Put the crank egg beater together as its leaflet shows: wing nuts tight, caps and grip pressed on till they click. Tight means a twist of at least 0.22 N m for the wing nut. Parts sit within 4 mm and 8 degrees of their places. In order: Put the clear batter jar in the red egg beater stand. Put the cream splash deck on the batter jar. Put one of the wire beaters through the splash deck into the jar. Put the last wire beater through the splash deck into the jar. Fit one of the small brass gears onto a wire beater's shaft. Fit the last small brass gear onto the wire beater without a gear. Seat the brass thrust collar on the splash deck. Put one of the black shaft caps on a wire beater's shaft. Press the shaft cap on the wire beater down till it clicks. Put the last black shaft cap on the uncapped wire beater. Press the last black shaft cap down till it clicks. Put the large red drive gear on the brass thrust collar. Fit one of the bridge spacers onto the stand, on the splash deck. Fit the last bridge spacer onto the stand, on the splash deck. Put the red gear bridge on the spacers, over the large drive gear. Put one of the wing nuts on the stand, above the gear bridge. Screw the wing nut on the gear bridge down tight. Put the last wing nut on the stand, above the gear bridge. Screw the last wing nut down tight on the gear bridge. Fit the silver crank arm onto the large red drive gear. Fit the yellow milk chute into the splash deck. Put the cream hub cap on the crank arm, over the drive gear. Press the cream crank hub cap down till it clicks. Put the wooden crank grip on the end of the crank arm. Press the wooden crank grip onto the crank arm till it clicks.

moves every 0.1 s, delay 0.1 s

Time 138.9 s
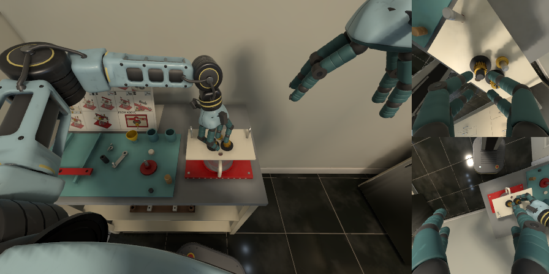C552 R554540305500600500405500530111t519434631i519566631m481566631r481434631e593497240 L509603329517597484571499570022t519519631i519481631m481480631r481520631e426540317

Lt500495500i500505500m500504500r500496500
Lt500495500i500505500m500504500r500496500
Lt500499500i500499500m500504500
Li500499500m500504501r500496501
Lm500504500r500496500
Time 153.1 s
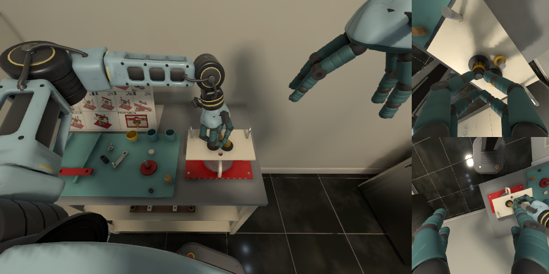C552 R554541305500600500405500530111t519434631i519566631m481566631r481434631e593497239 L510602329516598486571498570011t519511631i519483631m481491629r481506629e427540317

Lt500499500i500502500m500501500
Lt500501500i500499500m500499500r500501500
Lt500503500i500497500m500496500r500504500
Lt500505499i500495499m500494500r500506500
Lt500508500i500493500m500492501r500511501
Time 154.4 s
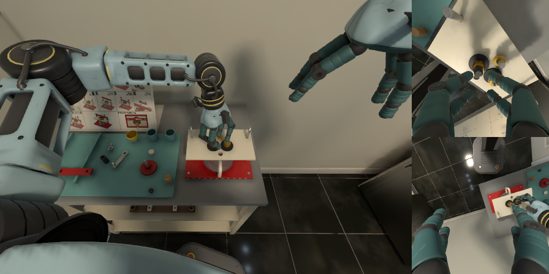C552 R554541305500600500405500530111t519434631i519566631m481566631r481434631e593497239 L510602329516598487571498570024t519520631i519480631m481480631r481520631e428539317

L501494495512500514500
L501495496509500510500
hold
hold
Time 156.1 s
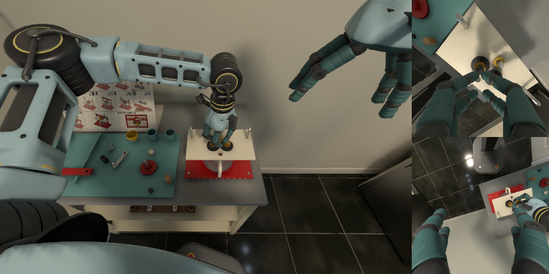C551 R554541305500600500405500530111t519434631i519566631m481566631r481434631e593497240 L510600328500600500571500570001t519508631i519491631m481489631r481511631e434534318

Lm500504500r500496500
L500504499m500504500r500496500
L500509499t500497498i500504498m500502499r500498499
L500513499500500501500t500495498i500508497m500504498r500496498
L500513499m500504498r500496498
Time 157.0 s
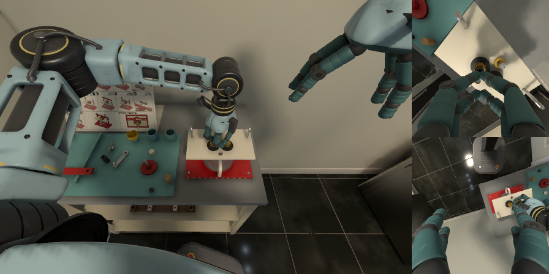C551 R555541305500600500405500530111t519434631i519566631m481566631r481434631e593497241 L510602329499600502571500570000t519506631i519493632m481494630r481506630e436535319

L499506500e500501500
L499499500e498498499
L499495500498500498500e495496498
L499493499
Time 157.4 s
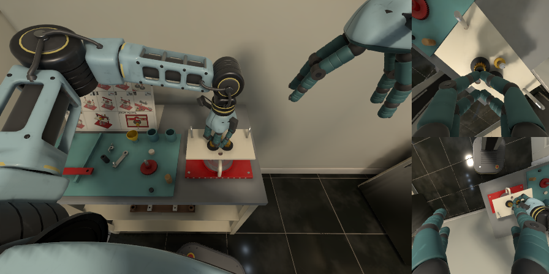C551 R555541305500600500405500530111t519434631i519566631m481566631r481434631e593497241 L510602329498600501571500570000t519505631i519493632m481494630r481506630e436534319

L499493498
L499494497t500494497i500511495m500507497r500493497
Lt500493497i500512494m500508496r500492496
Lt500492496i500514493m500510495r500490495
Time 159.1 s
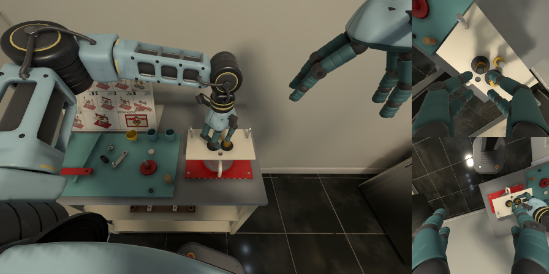C551 R554540305500600500405500530111t519434631i519566631m481566631r481434631e593497240 L510600328501600499571500570025t519521631i519479631m481479631r481521631e434533318

L497505503486500484500m500501500
L497510502
L499509501
hold
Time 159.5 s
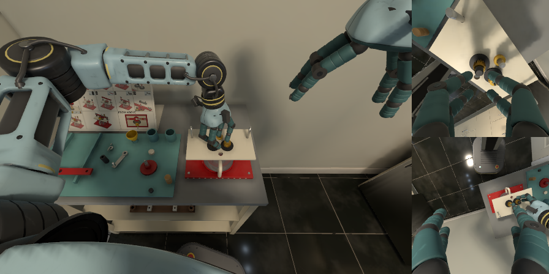C552 R555540305500600500405500530111t519434631i519566631m481566631r481434631e594497239 L510602329515598487571498570024t519520631i519479631m481480631r481520631e428538317

hold
hold
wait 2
Lt500495500i500504500m500505500r500495500
hold
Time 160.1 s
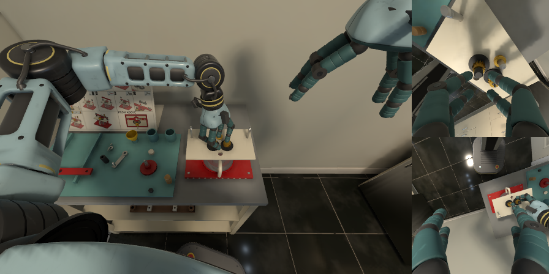C552 R554540305500600500405500530111t519434631i519566631m481566631r481434631e593497240 L510602329516598486571498571024t519520631i519479631m481480631r481520631e427539317

Lt500495500i500504500m500505500r500495500
Lt500494500i500504500m500505500r500495500
Lt500495500i500499500m500505500r500495500
Lt500498499i500503499m500503499r500497499
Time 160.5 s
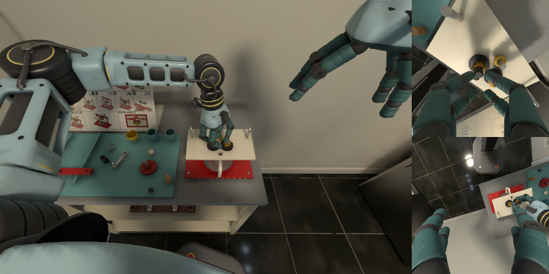C551 R554540305500600500405500530111t519434631i519566631m481566631r481434631e593497240 L510602329516598486571498571015t519514631i519483631m481486631r481514631e427539317

Lt500498498i500507498m500505498r500495498
hold
L500498499t500496499i500509498m500505498r500495498
L500496499
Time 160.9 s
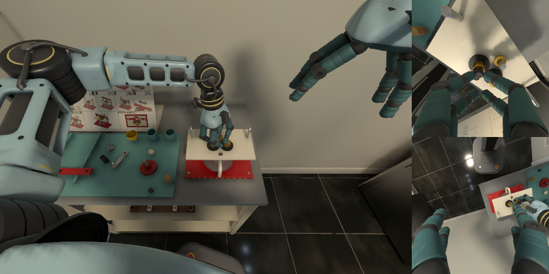C551 R554540305500600500405500530111t519434631i519566631m481566631r481434631e593497240 L510602329516598486571498571012t519512630i519484631m481491630r481509630e427539317

L500496499i500507498
hold
Lt500496499
Lr500498499
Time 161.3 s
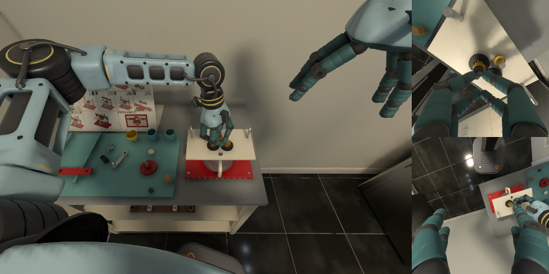C551 R555540305500600500405500530111t519434631i519566631m481566631r481434631e593497240 L510602329516598486571498571008t519510631i519486631m481493629r481507629e427539317

L500499499m500502499
Li500505499
Lr500498500
L500497499m500502500
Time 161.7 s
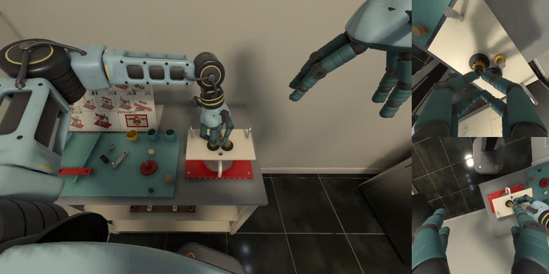C551 R555540305500600500405500530111t519434631i519566631m481566631r481434631e593497240 L510601329516598486571498571005t519508630i519487630m481493629r481507629e427539317

L500493499t500499500i500503499m500501500r500499500
L500491499i500503499
Lt500503501i500500501m500497502r500503502
L499495499
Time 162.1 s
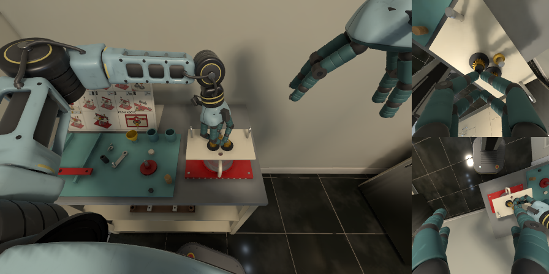C552 R555540305500600500405500530111t519434631i519566631m481566631r481434631e593497240 L510600329516598486571498571001t519507630i519490630m481493629r481507629e427539317

hold
hold
hold
hold
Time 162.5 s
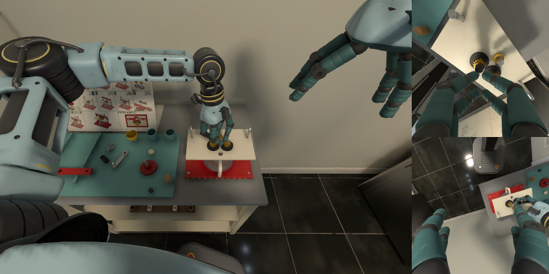C552 R554540305500600500405500530111t519434631i519566631m481566631r481434631e593497240 L510599329516598486571498571004t519510631i519490631m481490631r481510631e427538317

L502494498501500501500
L503489497502500502500
L503489496
hold
L500497498
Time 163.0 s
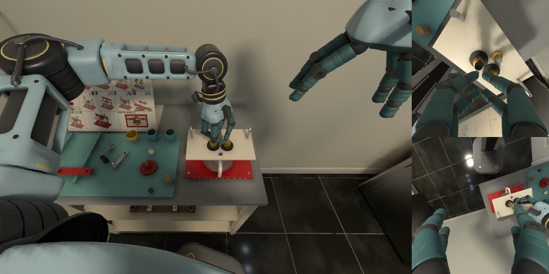C552 R554540305500600500405500530111t519434631i519566631m481566631r481434631e593497239 L510597329515598487571498571004t519510631i519490631m481490631r481510631e428537317

hold
hold
L501496498500500501500
L502493497500500502500
L503492497
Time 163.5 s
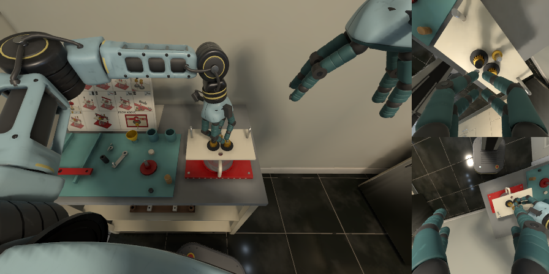C552 R554540305500600500405500530111t519434631i519566631m481566631r481434631e593497239 L511596328514598488571499570004t519510631i519490631m481490631r481510631e428536317

hold
hold
hold
L499500499
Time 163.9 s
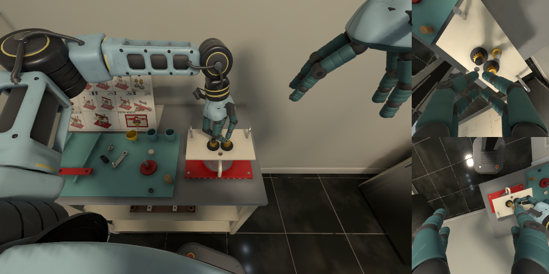C551 R554540305500600500405500530111t519434631i519566631m481566631r481434631e593497240 L511594328513598488571500570004t519510631i519490631m481490631r481510631e430535317

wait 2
L500500498
L501500498501500501500
L501501498
L501501498
hold
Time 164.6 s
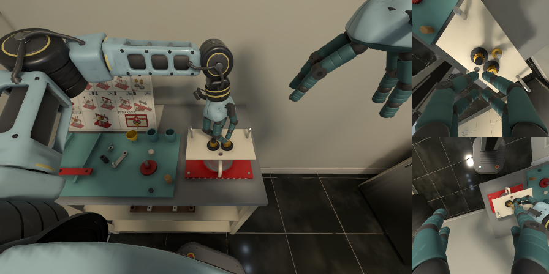C552 R554540305500600500405500530111t519434631i519566631m481566631r481434631e593497240 L511594328512599488571500570004t519510631i519490631m481490631r481510631e430535317

L500501499
hold
hold
hold
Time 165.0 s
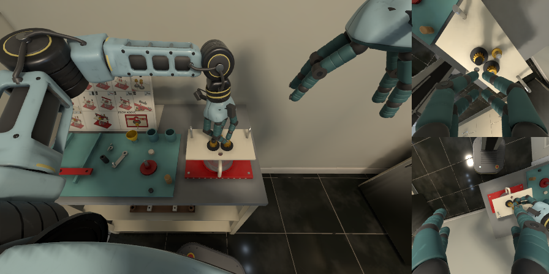C552 R554540305500600500405500530111t519434631i519566631m481566631r481434631e593497240 L512595328512599488571500570004t519510631i519490631m481490631r481510631e430535317

Lt500506500i500494500m500493500r500507500
Lt500510500i500490500m500490500r500511500
Li500491500
Lr500506500
hold
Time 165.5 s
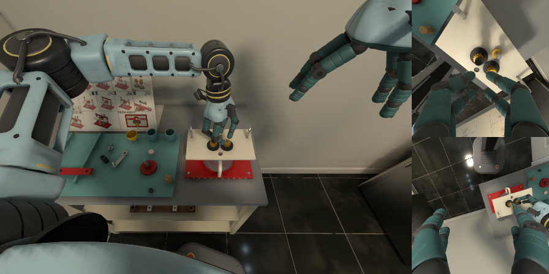C552 R554540305500600500405500530111t519434631i519566631m481566631r481434631e593497240 L512595328512599488571500570017t519517631i519484631m481484631r481516631e430535317

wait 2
L500498499
L499499499501500500500
L498502499504500503500
L496508499507500506500
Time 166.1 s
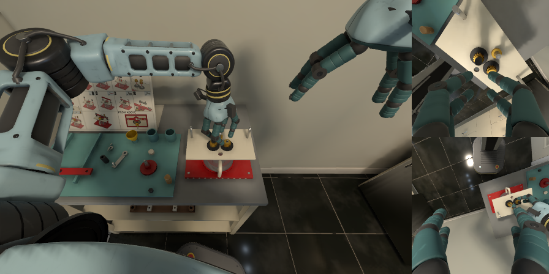C552 R554540305500600500405500530111t519434631i519566631m481566631r481434631e593497240 L512595328512599488571500570024t519520631i519480631m481480631r481520631e430535317

L495513500509500509500
L495516500510501510500
L496513500
hold
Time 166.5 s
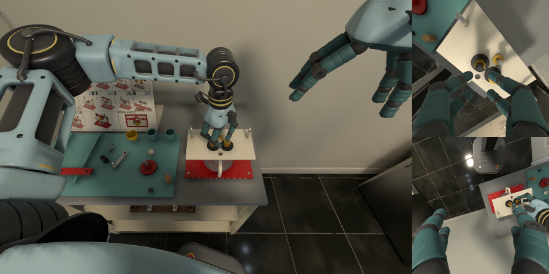C551 R554540305500600500405500530111t519434631i519566631m481566631r481434631e593497240 L510599328503600498571500570024t519520631i519480631m481480631r481520631e433534318

L499503499502500502500
hold
hold
hold
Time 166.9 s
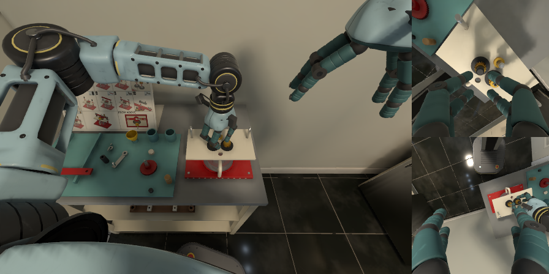C551 R554540305500600500405500530111t519434631i519566631m481566631r481434631e593497240 L510600328500600500571500570024t519520631i519480631m481480631r481520631e434534318

Lt500496500i500505500m500505500r500494500
hold
Lt500496500m500505500
Lt500496500i500505500m500505500r500494500
Lt500496500i500505500m500505500r500494500
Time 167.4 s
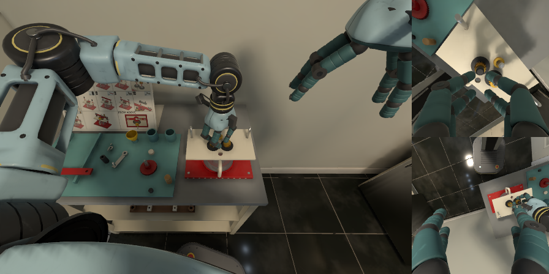C552 R554540305500600500405500530111t519434631i519566631m481566631r481434631e593497240 L510600328500600500571500570015t519516631i519484631m481485631r481515631e434534318

Lt500496500i500505500m500505500r500494500
Lt500496500i500505500m500505500r500494500
Lt500496500i500505500m500505500r500494500
Lt500496500i500505500m500505500
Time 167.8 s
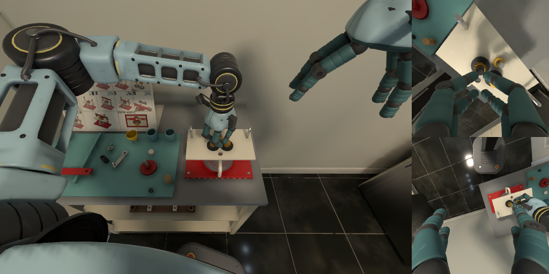C551 R554540305500600500405500530111t519434631i519566631m481566631r481434631e593497240 L510600328500600500571500570005t519511631i519490631m481490631r481508631e434534318

Lt500496500i500505500m500505500
L499500499t500496500
L499505499t500499500i500501500m500503499r500496499
L499510499t500491496i500514493m500515492r500484492
L499513499500499500500t500496498i500507497m500508496r500492496
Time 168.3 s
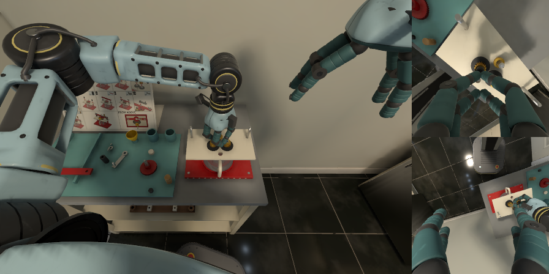C551 R554540305500600500405500530111t519434631i519566631m481566631r481434631e593497240 L510600329500600500571500570000t519507631i519494632m481493632r481507632e434534318

L500514499t500494497i500511495m500512494r500486494
L500515499t500495498i500509496m500510496r500489495
L500517500
hold
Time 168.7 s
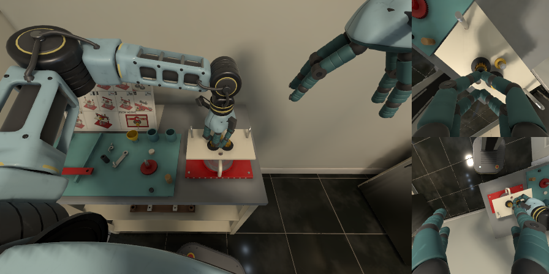C551 R555540305500600500405500530111t519434631i519566631m481566631r481434631e594497241 L510602329500600501571499571000t519507630i519494631m481494631r481505632e435535319

L499515500i500509497
L500501501499500500500
hold
hold
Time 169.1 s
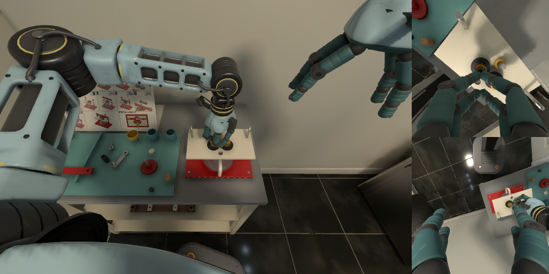C551 R555540305500600500405500530111t519434631i519566631m481566631r481434631e593497241 L510602330499600502571499571000t519507630i519494630m481494632r481505632e435535319

hold
hold
L500499500t500498499i500508497m500508496r500491496
L500496500t500505500i500499499m500499498r500502498
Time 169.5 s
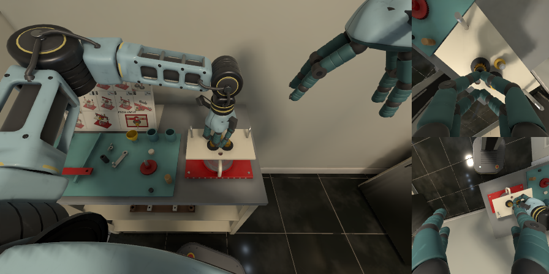C551 R555540305500600500405500530111t519434631i519566631m481566631r481434631e593497240 L510602329499600502571500571000t519506630i519493631m481494632r481505632e435534319

L500490500t500513501i500488500m500488499r500513499
L497484499t500515500i500485500m500485499r500516499
L485483492499500498500t500511500m500487500r500514500
L470486484498500497500i500492500
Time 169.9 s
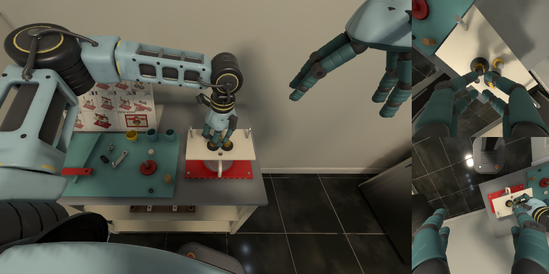C552 R555540305500600500405500530111t519434631i519566631m481566631r481434631e593497239 L510600329500600501571499571008t519514631i519489631m481489631r481511631e435534318

L453492475496500495500
L441496470494500495500
L434500466493500494500
R499500499 L431504464492500494500
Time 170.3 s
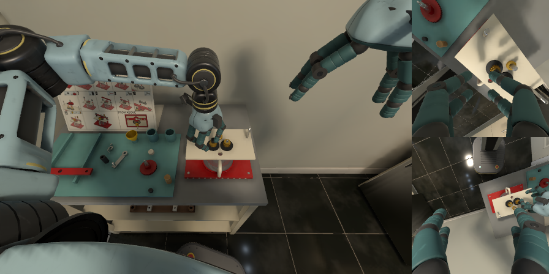C551 R554540305500600500405500530111t519434631i519566631m481566631r481434631e593497240 L498596323504600498571498571027t519522631i519478631m481479631r481522631e420534314

L432513464492501494500
L435524465493501495500
L442538467493501496500
L449550471494500496500
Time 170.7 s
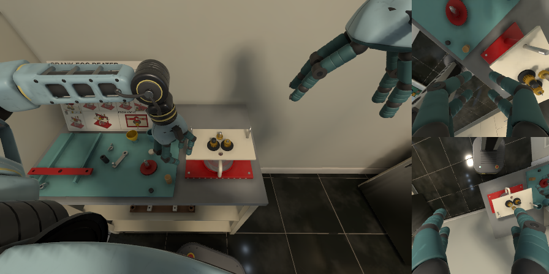C551 R555540305500600500405500530111t519434631i519566631m481566631r481434631e594497240 L480598314511599492571498571027t519522631i519478631m481478631r481522631e397542300

L455558474495500497500
L461561477495500497500
L466558480496500498500
L472552482497500498500
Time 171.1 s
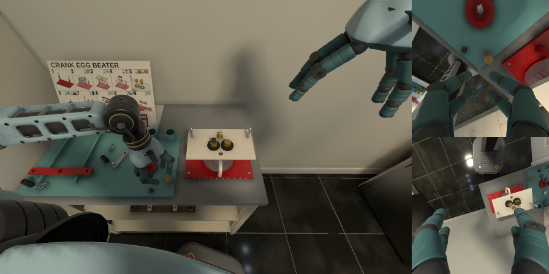C551 R555540305500600500405500530111t519434631i519566631m481566631r481434631e594497240 L463616305516598485571499571027t519522631i519478631m481478631r481522631e384551283

L479541487
L486531491
L492519495500500500500
hold
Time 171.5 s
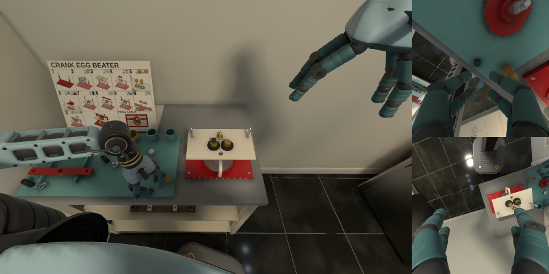C551 R555540305500600500405500530111t519434631i519566631m481566631r481434631e594497240 L455630300518597482571499571027t519522631i519478631m481478631r481522631e381554276

L499503498
hold
hold
hold
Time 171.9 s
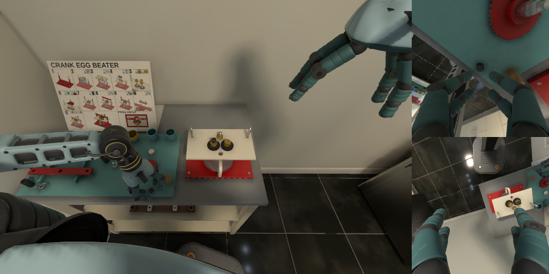C551 R555540305500600500405500530111t519434631i519566631m481566631r481434631e594497240 L454633300518597482571499571027t519522631i519478631m481478631r481522631e381554275

hold
hold
L501499499
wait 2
L501505499
L501511498500501501500
L501515498
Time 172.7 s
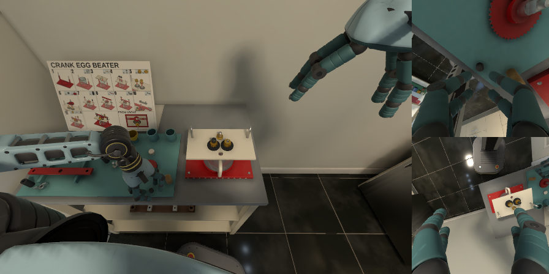C551 R555540305500600500405500530111t519434631i519566631m481566631r481434631e594497240 L454634300518597482571499571027t519522631i519478631m481478631r481522631e381554276

L501515498
L500511499
hold
hold
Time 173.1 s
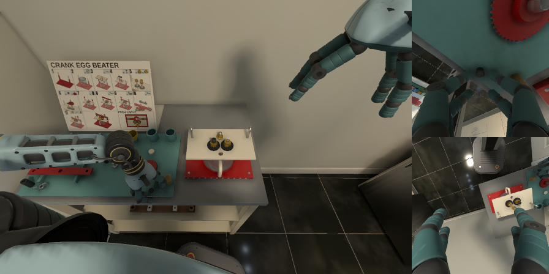C551 R555540305500600500405500530111t519434631i519566631m481566631r481434631e594497240 L454638300517597482571500570027t519522631i519478631m481478631r481522631e382554278

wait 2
Lt500496500i500505500m500504500r500495500
hold
Lm500504500
Lt500496500i500505500m500504500r500495500
